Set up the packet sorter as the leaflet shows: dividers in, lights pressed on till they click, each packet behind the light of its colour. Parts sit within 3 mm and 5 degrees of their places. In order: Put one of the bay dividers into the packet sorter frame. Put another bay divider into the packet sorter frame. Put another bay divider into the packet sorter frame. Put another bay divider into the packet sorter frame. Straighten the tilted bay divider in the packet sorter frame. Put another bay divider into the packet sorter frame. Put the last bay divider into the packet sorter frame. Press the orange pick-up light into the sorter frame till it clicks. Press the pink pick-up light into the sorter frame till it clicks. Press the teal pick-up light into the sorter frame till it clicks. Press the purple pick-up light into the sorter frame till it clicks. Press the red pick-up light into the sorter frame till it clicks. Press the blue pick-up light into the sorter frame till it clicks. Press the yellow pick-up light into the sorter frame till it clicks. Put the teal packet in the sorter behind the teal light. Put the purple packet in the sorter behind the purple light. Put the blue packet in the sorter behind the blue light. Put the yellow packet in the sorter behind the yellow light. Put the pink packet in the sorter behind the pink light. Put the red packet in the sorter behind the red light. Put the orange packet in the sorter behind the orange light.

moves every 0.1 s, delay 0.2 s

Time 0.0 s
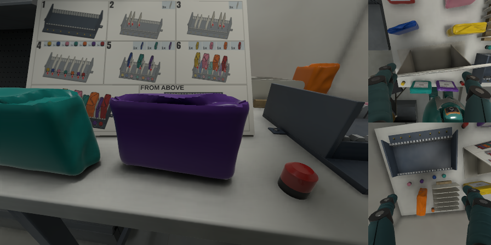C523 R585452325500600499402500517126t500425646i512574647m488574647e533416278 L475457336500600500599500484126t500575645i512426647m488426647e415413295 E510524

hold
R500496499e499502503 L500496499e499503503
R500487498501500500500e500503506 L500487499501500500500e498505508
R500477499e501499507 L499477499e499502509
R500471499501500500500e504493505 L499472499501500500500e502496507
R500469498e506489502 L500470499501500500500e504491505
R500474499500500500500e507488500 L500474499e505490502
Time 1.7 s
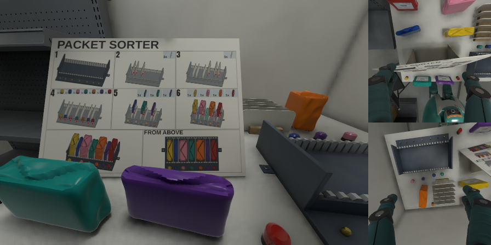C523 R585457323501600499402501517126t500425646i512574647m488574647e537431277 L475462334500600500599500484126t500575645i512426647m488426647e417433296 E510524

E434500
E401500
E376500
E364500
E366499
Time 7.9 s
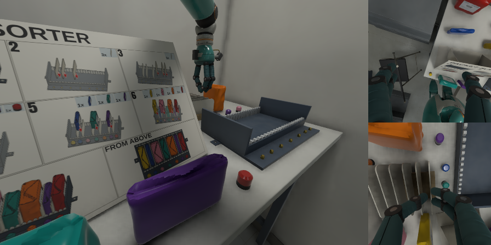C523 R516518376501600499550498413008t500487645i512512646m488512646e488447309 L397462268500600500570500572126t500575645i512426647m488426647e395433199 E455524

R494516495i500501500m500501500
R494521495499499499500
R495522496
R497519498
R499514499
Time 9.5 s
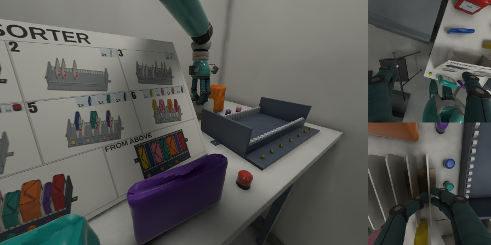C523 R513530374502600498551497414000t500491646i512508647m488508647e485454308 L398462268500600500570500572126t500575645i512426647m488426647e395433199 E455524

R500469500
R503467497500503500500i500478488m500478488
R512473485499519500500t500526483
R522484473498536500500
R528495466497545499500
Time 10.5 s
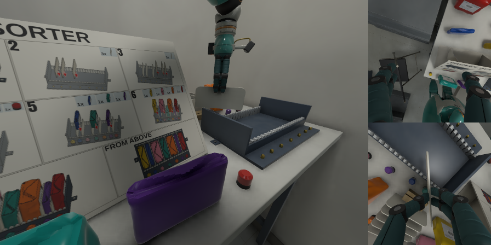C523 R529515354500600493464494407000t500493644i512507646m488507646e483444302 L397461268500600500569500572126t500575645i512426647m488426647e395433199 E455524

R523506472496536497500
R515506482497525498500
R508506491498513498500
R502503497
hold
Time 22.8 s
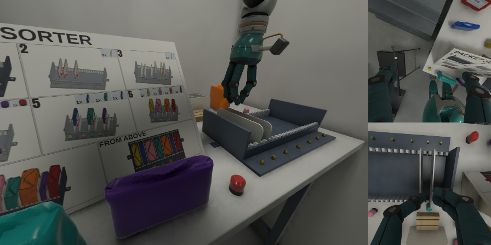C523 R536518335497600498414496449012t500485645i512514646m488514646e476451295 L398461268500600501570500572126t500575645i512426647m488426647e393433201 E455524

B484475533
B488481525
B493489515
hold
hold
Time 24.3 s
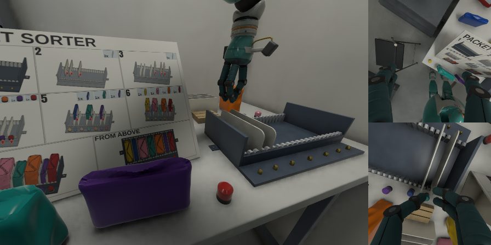C523 R533518343497600497427496432012t500485645i512514646m488514646e478451296 L398461268500600500570500572126t500575645i512426647m488426647e395433199 E455524

R480500556502456500500
R480500556502456500500e518501525
R481500554501458500500e520501526
R485503543501467500500
R490507530501477500500
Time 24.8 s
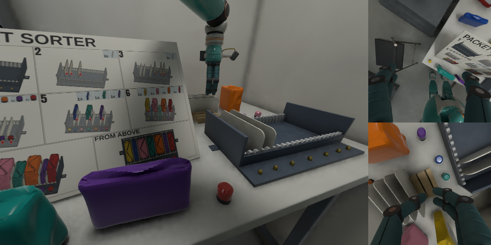C523 R522519373500600497499497400012t500485645i512514646m488514646e485453308 L398461268500600500570500572126t500575645i512426647m488426647e395433199 E455524

R495505516502488500500
hold
hold
hold
hold
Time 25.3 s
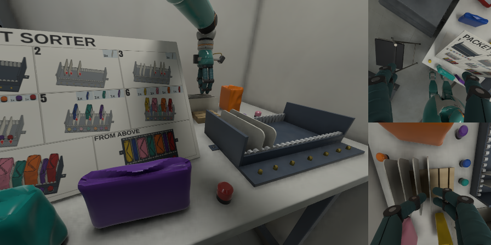C523 R518521383502600498528498404012t500485645i512514646m488514646e491455316 L397461268500600500570500572126t500575645i512426647m488426647e395433199 E455524

R500511500500499500500
R500521500
R500523500
R500517500
R500509500
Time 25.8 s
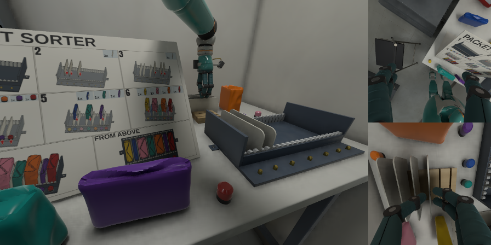C523 R518526383502600498528498404012t500485645i512514646m488514646e491458316 L397461268500600500570500572126t500575645i512426647m488426647e395433199 E455524

R501503500
hold
hold
R500501500t500503500i500496500m500497500
Rm500496500
Rt500504500i500495500m500496500
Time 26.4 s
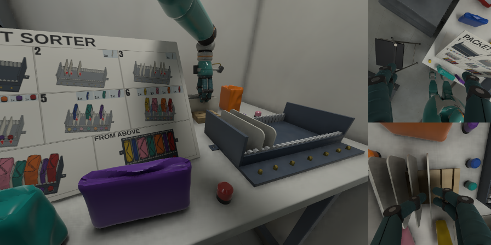C523 R518530383501600498528498404012t500485645i512514646m488514646e491460316 L397461268500600500570500572126t500575645i512426647m488426647e395433199 E455524

Rt500504500i500495500m500495500
Rt500504501i500495500m500496500
R500498500t500504501i500495500m500495500
R500490500t500504498i500496498m500497498
R500480500t500515492i500488494m500489495
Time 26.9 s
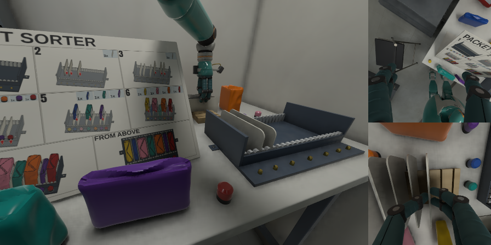C523 R518530383502600498528498404001t500490646i512508647m488508647e491461316 L397461268500600500570500572126t500575645i512426647m488426647e395433199 E455524

R501473499500501500500t500524484i500481489m500481489
R504472495499504500500t500527483i500478488m500479489
R514473482499515501500t500526483m500478488
R524475468498528501500
R531483459498536500500
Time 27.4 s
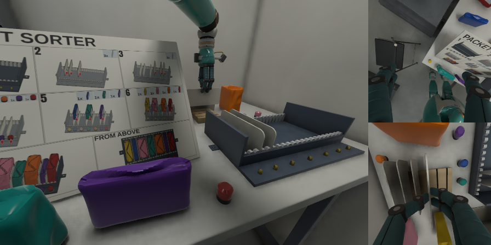C523 R519518382501600498523498403000t500493644i512506646m488507646e490455315 L397461268500600500570500572126t500575645i512426647m488426647e395433199 E455524

R535492455497539499500t500525484
R536497454496541499500e496494493
R536498454496542499500e499494497
R536498453496541498500
R536499453496541498500
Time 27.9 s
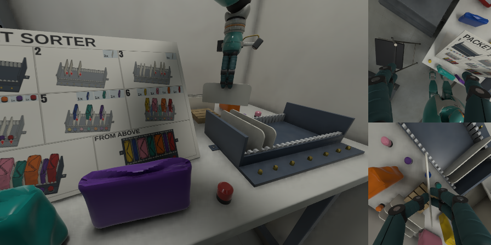C523 R537512359499600495455495411000t500493644i512506646m488507646e487449309 L398461268500600500569500572126t500575645i512426647m488426647e395433199 E455524

R535500455496541498500
R533505457496538498500
R524513469497527498500
R513519483498515498500
R506514493498506499500
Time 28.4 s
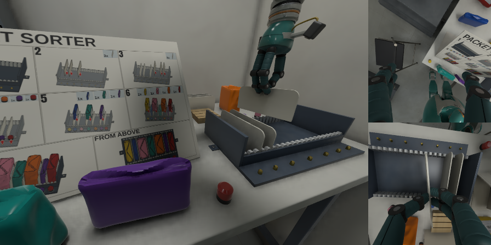C523 R556513336496600491407493464000t500493644i512506646m488507646e489449312 L398461268500600500570500572126t500575645i512426647m488426647e395433199 E455524

R502506498
hold
hold
hold
R498502500499501504500
R498504499497503507500
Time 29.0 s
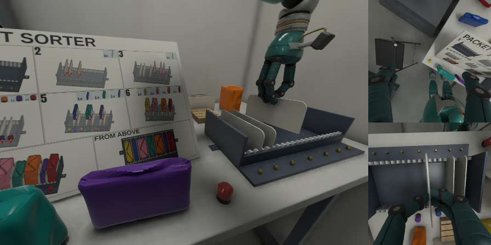C523 R558518333496599489404493472000t500493644i512506646m488507646e490454315 L397461268500600500570500572126t500575645i512426647m488426647e395433199 E455524

R499504499498502506500
R500504499
R499507499
R499510500
R500509502
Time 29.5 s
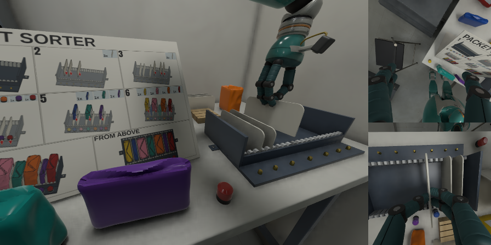C523 R557519332489598487404485474000t500493644i512506646m488507646e494453318 L398461268500600500570500572126t500575645i512426647m488426647e395433199 E455524

R500507503
R500509501501500500500
R500514499503500501500
R500518497504500501500
R501521495504500501500e501506502
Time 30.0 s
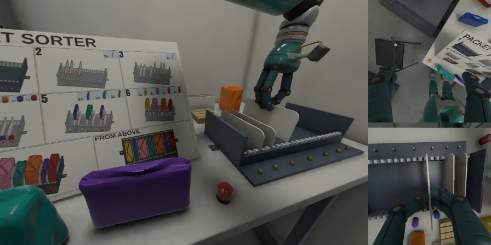C523 R557522333488599488404486474000t500493644i512506646m488507645e494455318 L397461268500600500570500572126t500575645i512426647m488426647e395433199 E455524

R501521495502500501500
R502518496501500500500
R502516496
R502516497t500519489i500474487
hold
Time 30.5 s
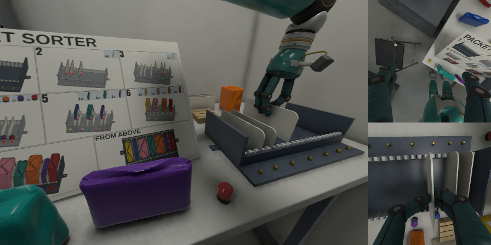C523 R557526332486599496405485473000t500497640i512510647m488510646e495454319 L397462268500600500570500572126t500575645i512426647m488426647e395433199 E455524

hold
hold
R501504497
R501494497
R501487498
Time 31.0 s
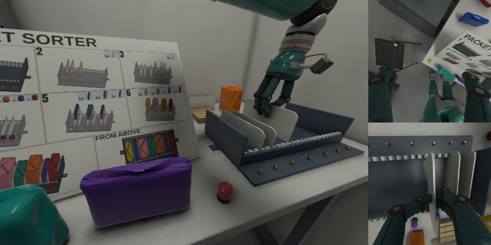C523 R557526332486599495405485473000t500498639i512510647m488511646e495455319 L397462268500600500570500572126t500575645i512426647m488426647e395433200 E455524

R500482499
R500487500
R500494500500500500500
hold
hold
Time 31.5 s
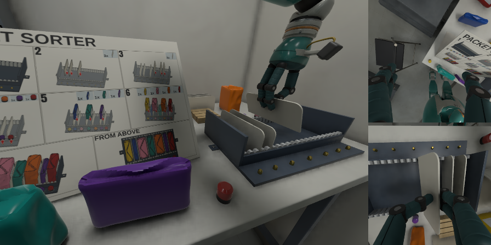C523 R557520331487599495405486473000t500499639i512510648m488510647e494451318 L398461268500600501569500572126t500575645i512426647m488426647e395432199 E455524

hold
R497500499503498502500
R495501498505496503500
R497502498
R499503499501499501500
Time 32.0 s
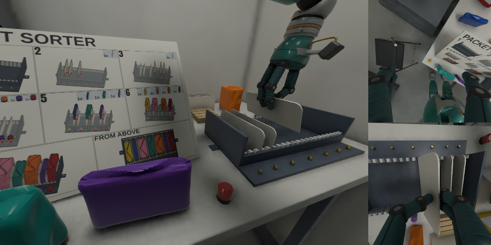C523 R557520331485599497406484471000t500499639i512510648m488510647e494450318 L398461268500600500570500572126t500575645i512426647m488426647e395432199 E455524

R500507500
R500511500
R499510502
R499507503
R500507501502500501500
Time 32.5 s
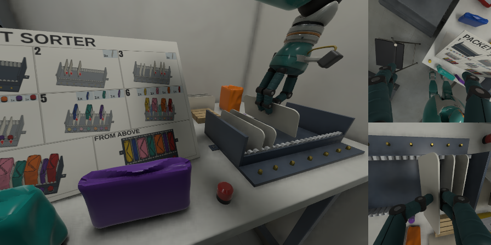C523 R556524331483599499406484469000t500499639i512510648m488510647e494451318 L398461268500600500570500572126t500575645i512426647m488426647e395433199 E455524

R501510499504500501500
R501512497505500501500
R502512494504500501500t500517491m500473485
R502511494503500501500
R501507496502501501500
